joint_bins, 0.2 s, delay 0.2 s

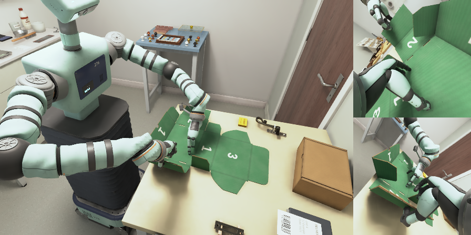R joints 79 72 -77 99 134 -49 -36, 513 -181 96, 8 10 -99, 25 96 12, 30, tips 13 10 91, 13 68 91, 5 37 63. L joints 68 27 -54 71 104 -72 -16, 550 -7 11, 0 -1 -100, -17 99 -1, 61, tips 13 11 102, 13 -87 104, 5 -37 63. Torso joints 240. Base. Camera 700 -616 677, -26 73 -63, 94 35 1

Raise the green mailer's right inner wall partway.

144 113 119 129 115 135 151 92 128 128 128 128 128 128 128 128 128 128 128 128 128 128 128 128 146 128 128 128 128 128 128 128 128 128 128 128 128 128
